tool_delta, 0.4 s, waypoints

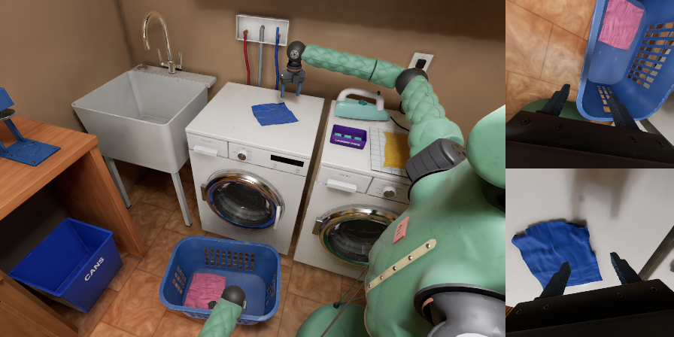R 209 606 1218, 0 100 0, 96 0 28, 74. L -29 1160 402, 4 98 19, 11 -20 97, 71. Camera 1549, 2 68 74, 100 -3 0

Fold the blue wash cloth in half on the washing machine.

R503507501500500500500 L500500500500500500500
